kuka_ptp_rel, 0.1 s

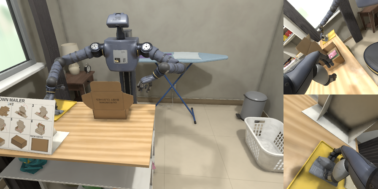R joints 54 67 -65 89 59 -56 36, 569 -433 26, -12 2 -99, 98 -16 -12, 43, tips 15 14 124, 24 72 125, 6 72 125, -10 40 66, -22 39 60. L joints 46 60 -34 102 111 -81 -54, 466 243 172, 1 -17 -98, -5 98 -17, 26, tips 15 -26 124, 23 -67 125, 6 -67 125, -10 -40 66, -21 -39 60. Torso joints 621. Base. Camera 1597 385 745, -87 -13 -47, -12 99 -3

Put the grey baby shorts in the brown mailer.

R: PTP_REL {A1 0.14, A2 0.05, A3 0.01, A4 0.12, A5 0.36, A6 -0.59, A7 -0.18}
R: GRIP(34.7)
R: SET_thumb({thumb_x 0.0, thumb_y 1.0, thumb_z 0.0})
R: SET_index({index_x 0.0, index_y -1.2, index_z 0.0})
R: SET_middle({middle_x 0.0, middle_y -1.5, middle_z 0.0})
L: GRIP(26.3)
